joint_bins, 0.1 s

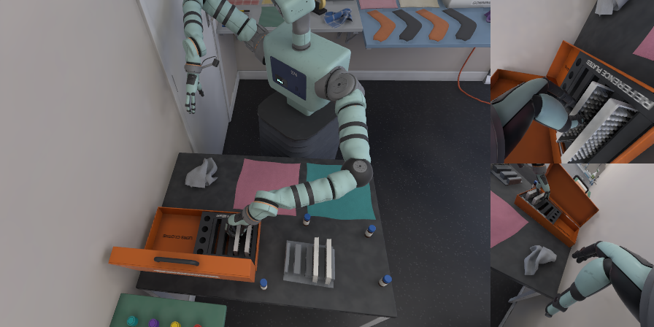R joints -34 135 54 123 113 -47 49, 430 -177 274, 0 0 -100, 86 50 0, 81, tips 13 -10 103, 18 89 104, 3 90 105. L joints 63 61 -56 81 94 -53 -8, 627 270 86, 19 14 -97, -66 75 -2, 9, tips 11 -28 104, 16 -49 106, 3 -50 105. Torso joints 242. Base. Camera 805 623 1010, -34 -49 -80, -75 66 -8

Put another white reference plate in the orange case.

128 128 128 128 128 128 128 255 128 128 128 128 128 128 128 128 128 128 128 128 128 128 128 128 28 128 132 129 128 125 129 128 127 128 128 128 128 128
